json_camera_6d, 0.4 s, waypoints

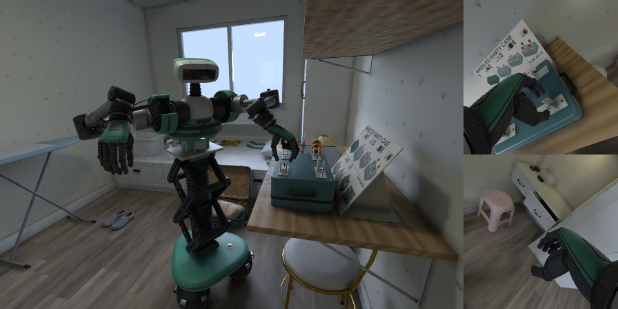R -310 35 658, 5 95 30, 9 30 -95, 42, tips 15 18 125, 21 75 125, 4 76 125, -12 76 122, -28 78 109. L 205 14 868, 6 95 30, -96 -2 27, 36, tips 14 -21 124, 23 -72 125, 6 -73 125, -10 -40 65, -22 -40 58. Base. Camera 1336, -4 -95 -30
{"right": {"position": [-0.310, 0.035, 0.658], "rotation": [0.995, -0.077, 0.070, 0.090, 0.296, -0.951], "gripper": 0.042, "thumb": [0.015, 0.018, 0.125], "index": [0.021, 0.075, 0.125], "middle": [0.004, 0.076, 0.125], "ring": [-0.012, 0.076, 0.122], "little": [-0.028, 0.078, 0.109]}, "left": {"position": [0.205, 0.014, 0.868], "rotation": [-0.267, 0.307, -0.914, -0.962, -0.023, 0.273], "gripper": 0.036, "thumb": [0.014, -0.021, 0.124], "index": [0.023, -0.072, 0.125], "middle": [0.006, -0.073, 0.125], "ring": [-0.010, -0.040, 0.065], "little": [-0.022, -0.040, 0.058]}, "base": [0.000, 0.000, 0.000]}

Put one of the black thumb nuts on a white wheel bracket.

{"right": {"position": [-0.310, 0.035, 0.658], "rotation": [0.995, -0.077, 0.070, 0.090, 0.296, -0.951], "gripper": 0.042, "thumb": [0.015, 0.019, 0.124], "index": [0.021, 0.075, 0.125], "middle": [0.004, 0.076, 0.125], "ring": [-0.012, 0.076, 0.122], "little": [-0.028, 0.078, 0.109]}, "left": {"position": [0.202, -0.045, 0.850], "rotation": [-0.267, 0.307, -0.913, -0.962, -0.024, 0.273], "gripper": 0.037, "thumb": [0.015, -0.020, 0.124], "index": [0.023, -0.072, 0.125], "middle": [0.006, -0.073, 0.125], "ring": [-0.010, -0.041, 0.066], "little": [-0.021, -0.039, 0.060]}, "base": [0.000, 0.000, 0.000]}
